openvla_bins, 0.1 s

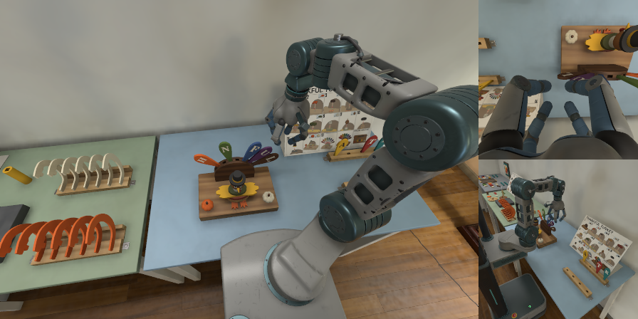R 146 -79 654, -3 59 81, -79 -50 34, 42, tips 0 -31 157, 30 0 157, 0 30 157, -30 0 158. Base. Head -7 54. Camera 742, 0 -59 -81

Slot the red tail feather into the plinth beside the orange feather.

145 126 134 128 128 128 66 128 128 128 128 128 128 128 128 128 128 128 128 128 128 128 128 128
